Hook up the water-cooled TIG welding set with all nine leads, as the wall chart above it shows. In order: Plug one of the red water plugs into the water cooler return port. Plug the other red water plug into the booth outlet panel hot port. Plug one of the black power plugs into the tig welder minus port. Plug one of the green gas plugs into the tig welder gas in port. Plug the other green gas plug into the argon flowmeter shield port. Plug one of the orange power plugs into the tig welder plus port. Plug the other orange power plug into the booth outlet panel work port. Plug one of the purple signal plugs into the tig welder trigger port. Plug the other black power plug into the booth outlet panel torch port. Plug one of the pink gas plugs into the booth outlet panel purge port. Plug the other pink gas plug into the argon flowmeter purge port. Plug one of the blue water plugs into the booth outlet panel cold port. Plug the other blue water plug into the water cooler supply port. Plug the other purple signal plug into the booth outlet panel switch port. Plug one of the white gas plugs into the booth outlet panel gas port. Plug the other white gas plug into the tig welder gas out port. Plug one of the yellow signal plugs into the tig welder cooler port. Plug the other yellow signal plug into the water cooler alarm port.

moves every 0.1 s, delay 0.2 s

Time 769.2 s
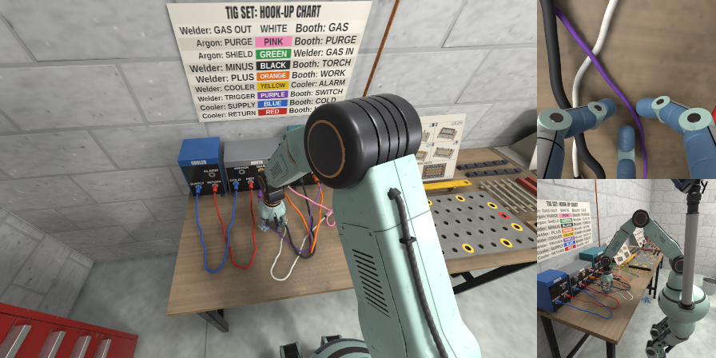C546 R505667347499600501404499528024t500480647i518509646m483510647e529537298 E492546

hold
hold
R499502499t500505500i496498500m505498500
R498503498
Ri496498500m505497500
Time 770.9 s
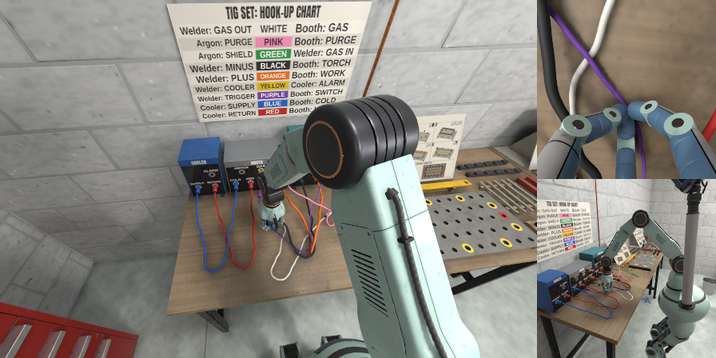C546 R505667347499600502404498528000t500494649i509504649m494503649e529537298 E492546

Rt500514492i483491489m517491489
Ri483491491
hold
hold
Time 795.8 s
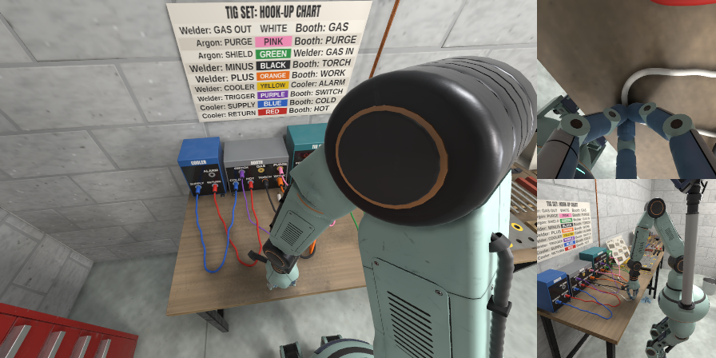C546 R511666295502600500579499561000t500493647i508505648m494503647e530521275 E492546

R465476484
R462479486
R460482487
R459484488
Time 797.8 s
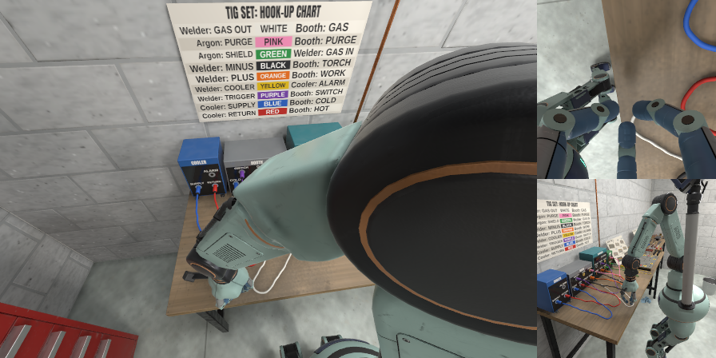C546 R482651287501600501535498594023t500480646i517510647m484510646e526518264 E492546

R521511513500461500500
R518509511500467500500t500501500i500499500m500499500
R514507509500474500500
R509505505500482500500
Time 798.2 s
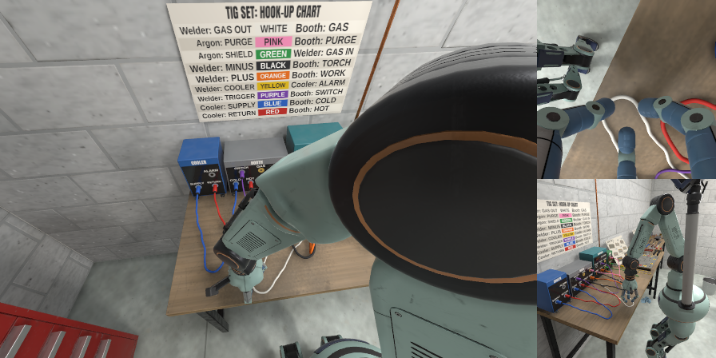C546 R490655293500600501480499598027t500479646i519511647m481511646e527518268 E492546

R505503503500489500500
R503501502
hold
hold
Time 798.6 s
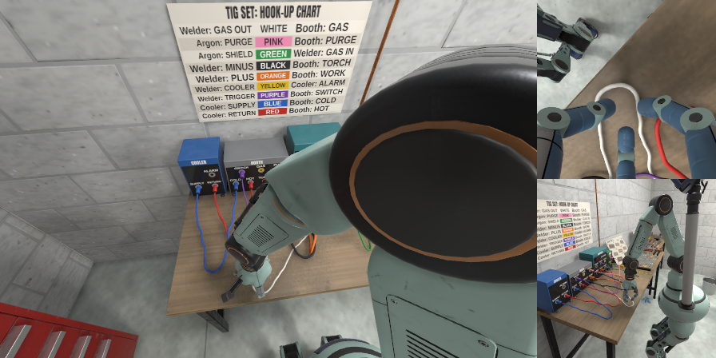C546 R493657295500600501462499592026t500479646i519510646m482510646e528519269 E492546

hold
R503501500500503500500
R507501499500508500500
R510502499500513500500
R513503500500516500500
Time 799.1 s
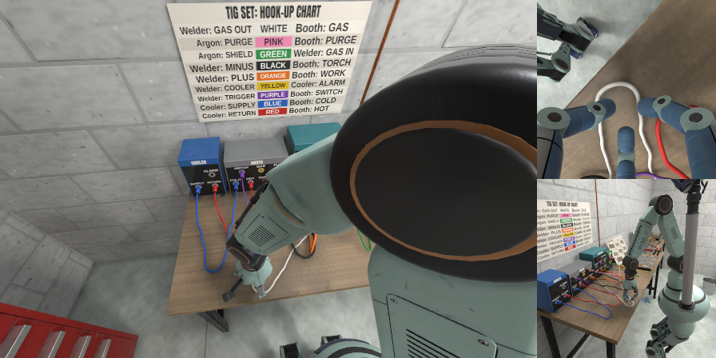C546 R494657294500600501465499594026t500479646i519510646m482510646e529518269 E492546

R514503500500517499500
R514502499500517499500
R514502499501517500500
R514503499501517500500
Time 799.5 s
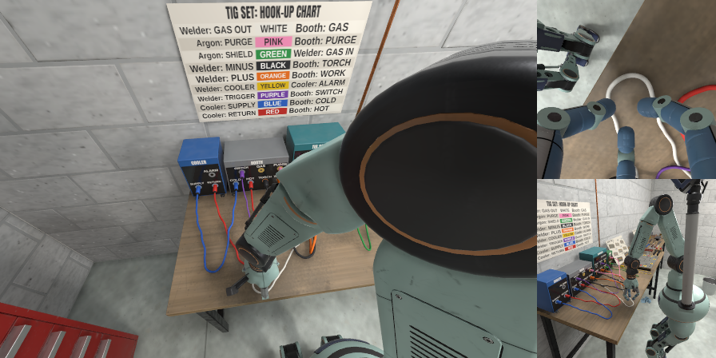C546 R499658294501600501488499599026t500479646i519510646m482510646e530518270 E492546

R513508499500515500500
R511514500500513500500
R506519500500508500500
R502520499
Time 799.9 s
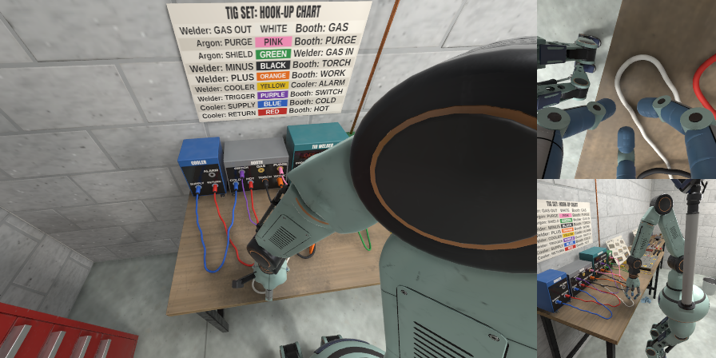C546 R506662294501600501514499599026t500479646i519510646m482510646e531519272 E492546

R500515500
R500510500
R500505500
hold
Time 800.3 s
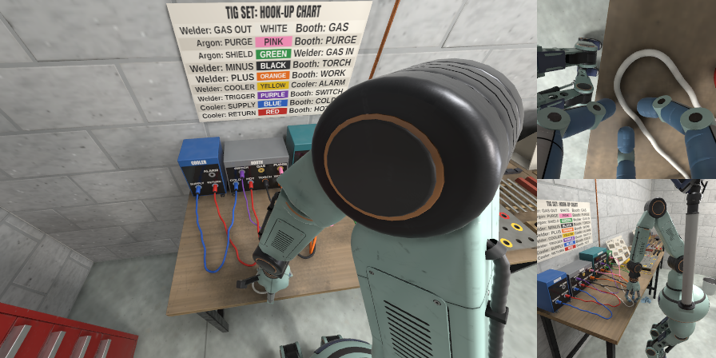C546 R506668294501600501516499599025t500480646i518510646m482510646e526523277 E492546

Rt500499501i500500501
hold
Rt500503501i496498501m504498501
R499501501m504498500
R498499502t500504500m504498500
Rt500505500i495497500m505497500
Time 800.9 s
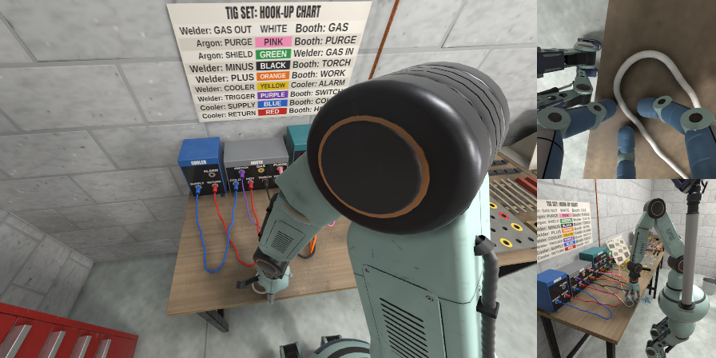C546 R506668294500600501516499599023t500481647i518510647m483510647e526523277 E492546

Rt500505500i495497500m505498500
R500500500t500505500i495497500m505498500
R499501499t500505500i495497500m505497500
R493501495t500505500i495497500m505497500
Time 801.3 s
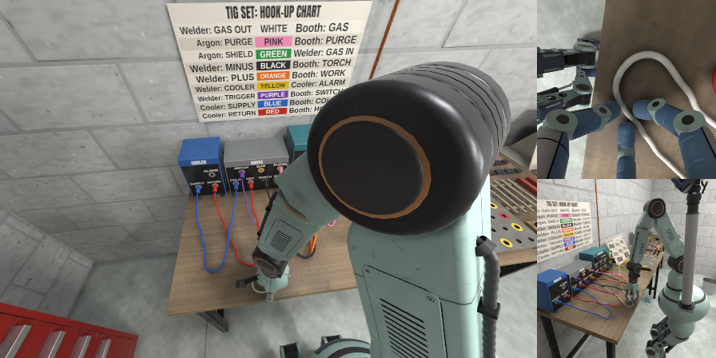C546 R506668294501600501516499599012t500486647i512507647m488507647e526523277 E492546

R485500489t500505500i495497500m505497500
R471501484t500506499i495496499m506496499
R458502482t500506500i494495499m507496499
R450502484t500507499i498498498m503498498
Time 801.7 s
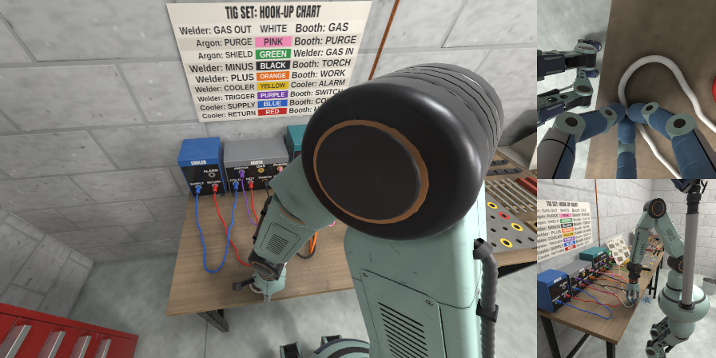C546 R501668291501600501516498599003t500491647i508506648m491505648e522523275 E492546

R448502488t500504498i495496497m506497497
R446503491t500508496i490493494m512493494
R447502492t500510494i486490492m516491491
R447502492t500512494i484489491m518490490
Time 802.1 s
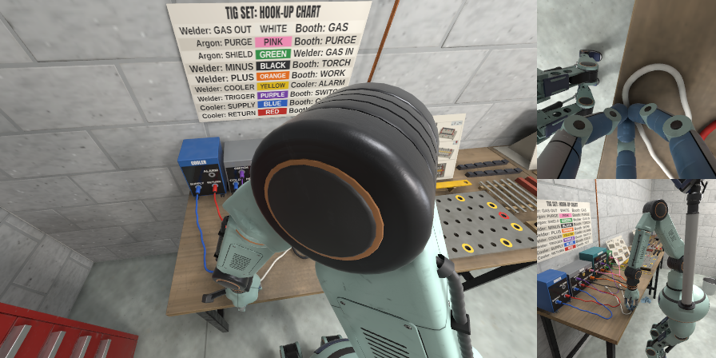C546 R481667285502600502516498599002t500493648i507506648m491505649e511527271 E492546

R447502493
R446502493
R448502493
R458502494
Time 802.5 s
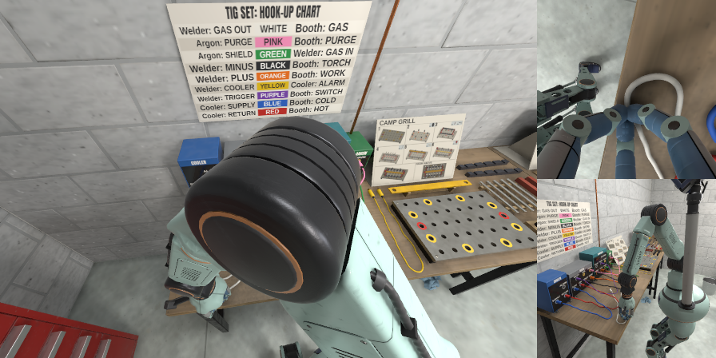C546 R458667282502600502516498599000t500494648i506504648m491504649e500533268 E492546

R470502496
R479502498
R486501499
R492501499
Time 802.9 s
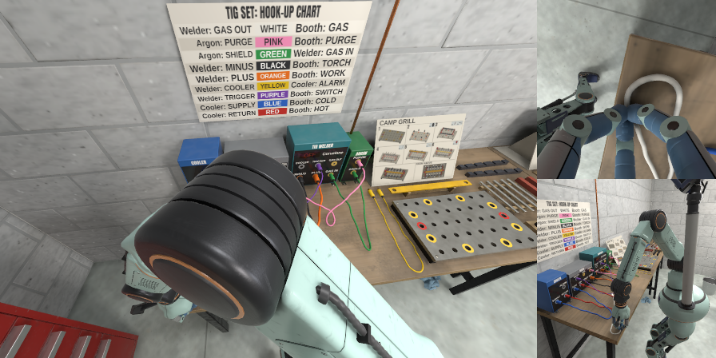C546 R443667280502600501517498599000t500494648i506504648m491503649e494537267 E492546

hold
hold
hold
R500500500500500500500
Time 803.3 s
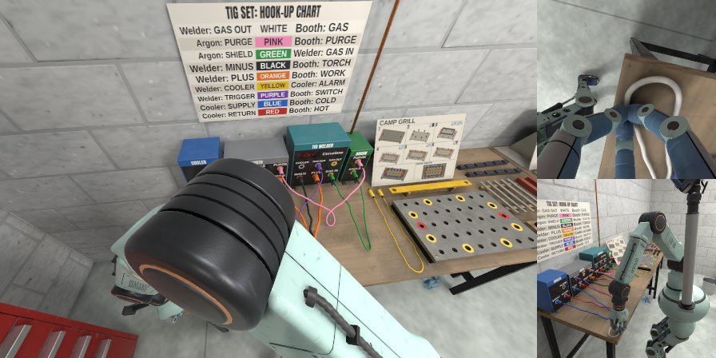C546 R440667280501600501516498599000t500494648i506504649m492502648e493538266 E492546

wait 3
Rt500509495i487491491m515494491
Rt500501497i495496494m507499494
Rt500490499i506502497m496505497
Rt500485500i512505499m491508499
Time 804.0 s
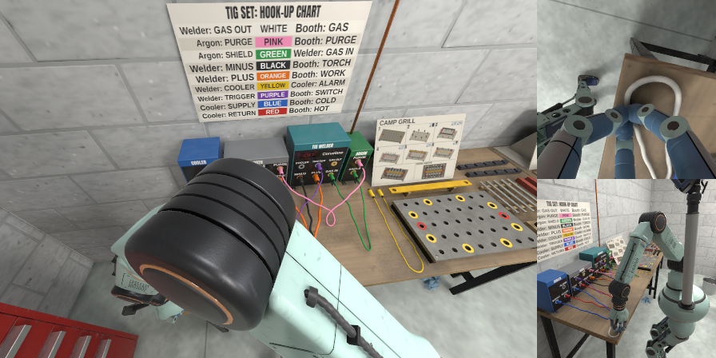C546 R440667280501600501517498599000t500495647i506505649m492502648e493538266 E492546

Rt500486501i513506500m490509500
hold
Ri504502500m496503500
hold
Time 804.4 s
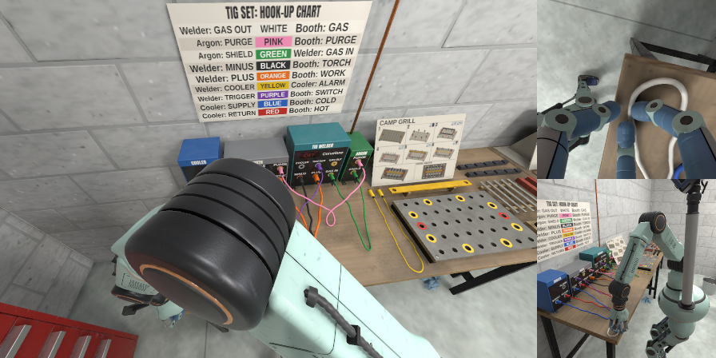C546 R440667280501600501516498599021t500481647i516509647m484509646e493538266 E492546

hold
Rm500499500
hold
R501501500
R504501501
R508500501
R510499501
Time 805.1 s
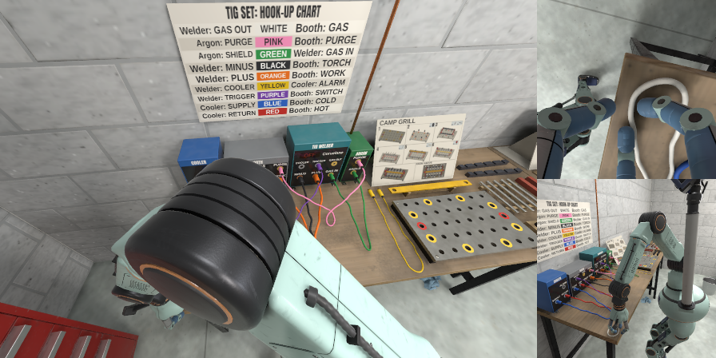C546 R441667280501600501516498599025t500479647i518510647m482510646e494538267 E492546

R512498502
R511496502
R508491501
R506483502
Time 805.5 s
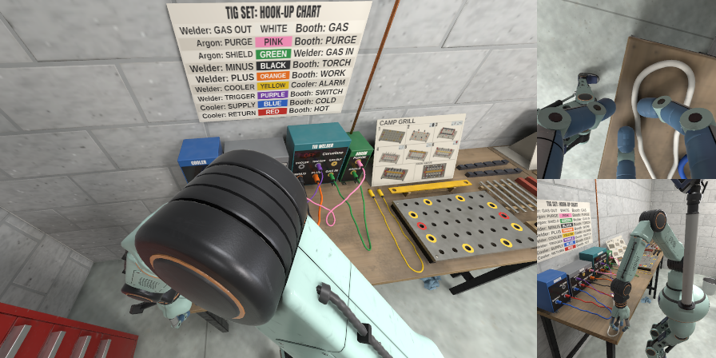C546 R446666281501600501516498599025t500479647i518510647m482510646e496535267 E492546

R508472505
R514466510
R524467516500503499500
R533473522500506499500
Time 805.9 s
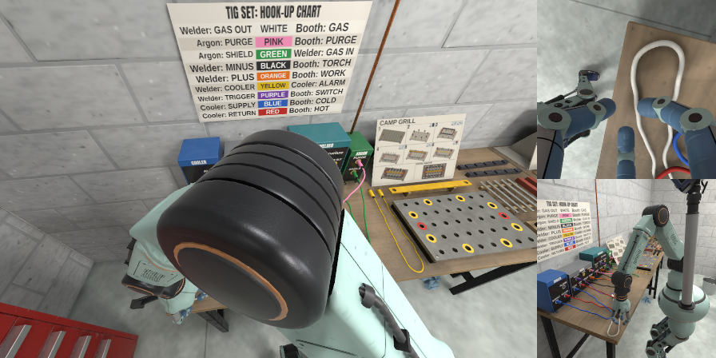C546 R450656283501600502516498599025t500479647i518510647m482510646e505528266 E492546

R540482527500509499500
R543489529501510498500
R544492530501511498500
R545492530501511498500
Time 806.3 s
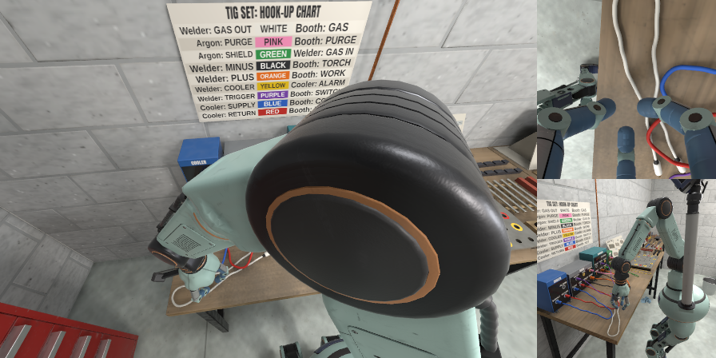C546 R466647294502600502528498596025t500479647i518510647m482510646e518521267 E492546

R545492530501511498500
R544493531501511498500
R544493531501510498500
R541493529501510498500
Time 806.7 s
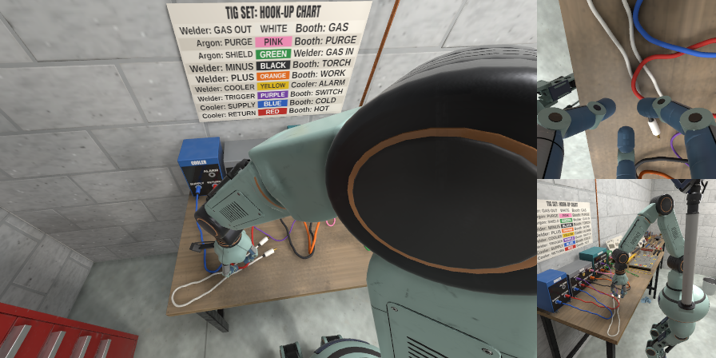C546 R486644307504600502543497590025t500479647i518510647m482510646e529518268 E492546

R534494523502508498500
R526496518502506498500
R518497512501504499500
R510499507500503499500
